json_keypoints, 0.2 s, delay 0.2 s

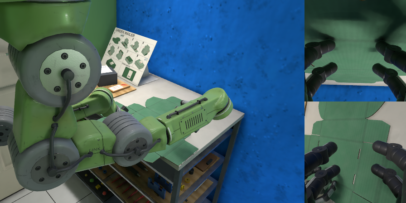R 608 -208 956, 48 55 -68, 10 -81 -58, 46, tips 18 -31 147, 18 31 147, -18 31 147, -18 -31 146. L 532 -1 847, 60 -10 -80, 16 99 -1, 52, tips 19 34 146, 18 -34 146, -18 -34 147, -18 34 147. Base. Camera -123 -512 1459, 74 47 -49, 56 -82 6
{"right": {"points": [550.9, -274.4, 1037.6, 604.7, -181.4, 975.0, 611.6, -234.5, 936.6], "thumb": [18.4, -31.0, 146.7], "index": [18.4, 30.9, 146.9], "middle": [-18.4, 30.9, 146.9], "ring": [-18.4, -30.7, 146.5]}, "left": {"points": [460.7, 10.9, 942.7, 538.1, 34.4, 846.9, 526.7, -37.1, 847.6], "thumb": [18.6, 34.0, 145.8], "index": [18.4, -34.5, 146.4], "middle": [-18.4, -33.9, 146.7], "ring": [-18.4, 33.8, 146.7]}, "base": [0.0, 0.0, 0.000]}

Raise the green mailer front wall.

{"right": {"points": [557.2, -273.0, 1029.8, 611.1, -180.0, 967.1, 617.9, -233.3, 928.6], "thumb": [18.4, -31.1, 147.3], "index": [18.4, 31.2, 146.9], "middle": [-18.4, 31.2, 146.9], "ring": [-18.4, -31.4, 146.9]}, "left": {"points": [410.8, 19.9, 920.3, 494.1, 43.0, 829.4, 482.7, -29.1, 830.0], "thumb": [18.6, 34.0, 146.8], "index": [18.4, -34.5, 146.9], "middle": [-18.4, -33.5, 146.9], "ring": [-18.4, 34.4, 147.0]}, "base": [0.1, 0.1, 0.000]}
